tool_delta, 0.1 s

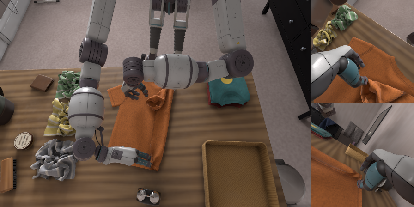R -105 799 85, 48 87 -11, 85 -49 -19, 36, tips 21 29 153, 30 86 154, 6 86 155. L -122 802 415, 43 90 -7, 89 -43 -17, 37, tips 22 -29 153, 30 -86 154, 6 -87 154. Base. Camera 1641, -5 91 41, 100 6 0

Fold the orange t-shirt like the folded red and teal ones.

R500500485500500500499t500500500i500501500m500500500 L501499484500500500501t500500500i500499500m500500501 B500500500
